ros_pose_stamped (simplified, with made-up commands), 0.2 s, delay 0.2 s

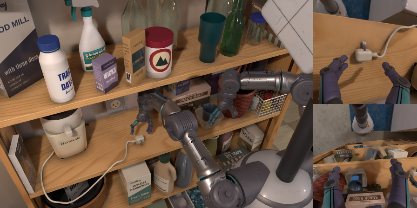R 275 18 184, 0 0 -100, 0 100 0, 83, tips 0 -50 96, 8 49 97, -8 49 97. L 444 278 57, -10 25 -96, 3 97 25, 60, tips 0 36 96, 8 -35 97, -8 -35 97. Camera -321 538 927, 69 -30 -67, -39 -92 0
right_pose: {position: {x: 0.2745, y: 0.0181, z: 0.1843}, orientation: {x: 0.000, y: -1.000, z: 0.000, w: 0.000}}
right_gripper: {position: 0.0832}
right_thumb: {thumb_x: 0.0000, thumb_y: -0.0498, thumb_z: 0.0961}
right_index: {index_x: 0.0076, index_y: 0.0490, index_z: 0.0969}
right_middle: {middle_x: -0.0076, middle_y: 0.0490, middle_z: 0.0969}
left_pose: {position: {x: 0.4442, y: 0.2777, z: 0.0573}, orientation: {x: -0.007, y: -0.991, z: -0.125, w: 0.051}}
left_gripper: {position: 0.0600}
left_thumb: {thumb_x: 0.0000, thumb_y: 0.0363, thumb_z: 0.0958}
left_index: {index_x: 0.0076, index_y: -0.0352, index_z: 0.0970}
left_middle: {middle_x: -0.0076, middle_y: -0.0349, middle_z: 0.0972}

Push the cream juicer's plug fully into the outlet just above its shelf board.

right_pose: {position: {x: 0.2748, y: 0.0181, z: 0.1841}, orientation: {x: 0.000, y: -1.000, z: 0.000, w: 0.000}}
left_pose: {position: {x: 0.4419, y: 0.2830, z: 0.0404}, orientation: {x: 0.000, y: -0.991, z: -0.125, w: 0.053}}
left_gripper: {position: 0.0488}
left_thumb: {thumb_x: 0.0000, thumb_y: 0.0294, thumb_z: 0.0960}
left_index: {index_x: 0.0076, index_y: -0.0312, index_z: 0.0970}
left_middle: {middle_x: -0.0076, middle_y: -0.0309, middle_z: 0.0972}
